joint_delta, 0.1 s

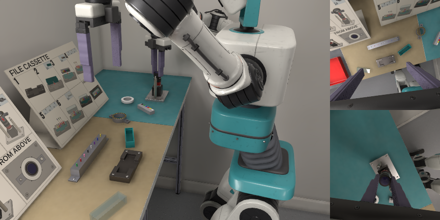R joints 99 54 -89 100 -83 97 -15, 463 -276 981, 0 0 -100, -89 46 0, 33. L joints -29 135 56 96 130 -100 42, 399 267 1170, 0 0 -100, 0 -100 0, 128. Torso joints 341. Base. Camera 0 879 1404, 31 -84 -44, -94 -35 2

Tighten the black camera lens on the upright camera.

R501498496496500497768467 L498500499500499501500500 B500500500
